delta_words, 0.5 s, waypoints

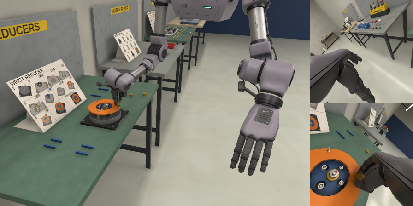R -201 597 1151, 0 100 0, 9 0 100, 19, tips 18 31 124, 22 63 125, 5 65 125, -12 43 56, -28 40 51. L 250 392 474, 0 100 0, 57 0 82, 96, tips 15 12 123, 26 -105 124, 5 -106 125, -16 -106 122, -40 -102 103. Base. Camera 692, 1 46 89, 100 -3 0

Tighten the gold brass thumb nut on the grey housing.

R right 2 down 1 ccw 11 open 2t500499500i500501500m500501500r500500500l500499501 L right 1 tipaway 0 B500500500
